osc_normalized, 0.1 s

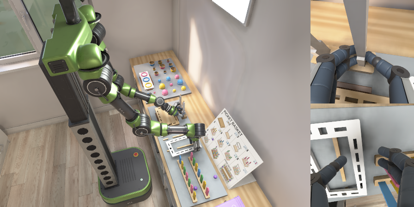R 554 -280 843, 1 -14 -99, 5 -99 14, 55, tips 0 -37 146, 12 36 147, -12 36 147. L 599 42 829, 78 14 -61, 11 -99 -8, 5, tips 0 11 144, 12 -11 147, -12 -11 147. Base. Camera 178 -983 2070, 13 69 -71, 96 -26 -7

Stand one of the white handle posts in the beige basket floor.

[0.000, 0.000, 0.000, 0.000, 0.000, 0.000, 0.12, 0.000, 0.000, 0.000, 0.000, 0.000, 0.000, 0.000, 0.000, 0.000, 0.000, 0.000, 0.000, 0.000, 0.000, 0.000, 1.00, 0.000, 0.000, 0.000, 0.000, 0.000, 0.000, 0.000, 0.000, 0.000, 0.000, 0.000, 0.000]
